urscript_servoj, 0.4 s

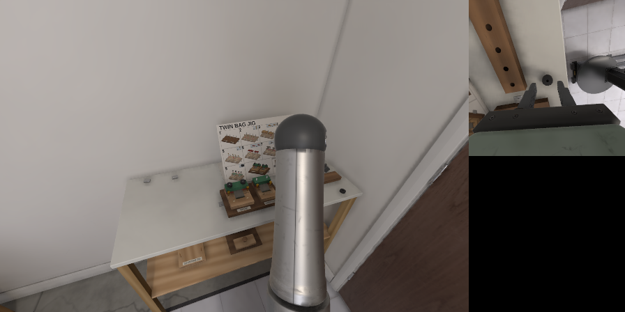R joints 19 37 -24 99 19 49 45, 471 -316 47, 0 1 -100, -99 11 0, 42. Torso joints 451. Base. Camera 16 123 677, 77 -25 -59, -31 -95 0
servoj([0.3269, 0.6482, -0.4183, 1.7199, 0.3373, 0.8500, 0.7865])
rq_move(157)
set_torso([0.451])
set_base([0.000, 0.000, 0.0000])

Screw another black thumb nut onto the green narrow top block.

servoj([0.3302, 0.6535, -0.4162, 1.7228, 0.3408, 0.8409, 0.7819])
set_base([0.000, 0.000, -0.0001])
